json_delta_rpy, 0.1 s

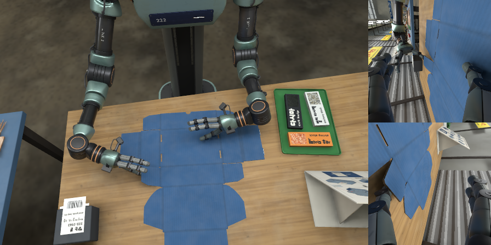R 620 -169 92, 33 90 -27, 9 25 96, 126, tips 0 -75 145, 12 74 147, -12 74 147. L 483 35 80, 13 -94 -30, -3 30 -95, 126, tips 0 69 147, 12 -74 147, -12 -74 147. Base. Camera 853 8 922, -44 -3 -90, 5 100 -5

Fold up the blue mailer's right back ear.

{"right": {"position": {"x": 0.0, "y": 9.3, "z": 10.9}, "rotation": {"roll": 0.4, "pitch": 0.1, "yaw": 0.0}}}
